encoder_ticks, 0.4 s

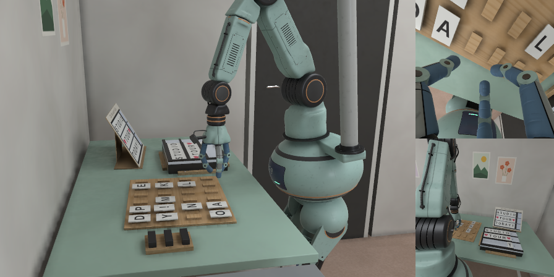R joints -16 18 134 -1 20 111, 318 101 99, 0 3 -100, -6 -100 -3, 42, tips 0 -49 146, 16 9 146, -16 9 147. Torso joints 290. Base. Camera 612 1329 541, -20 -94 -26, -98 21 0
1869,2257,3574,2031,2279,3306,42,0,-49,146,16,9,146,-16,9,147,290,0,0,2048

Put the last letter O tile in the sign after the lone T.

1710,2325,3455,1965,2342,3529,42,0,-49,146,16,9,147,-16,10,147,290,0,0,2048
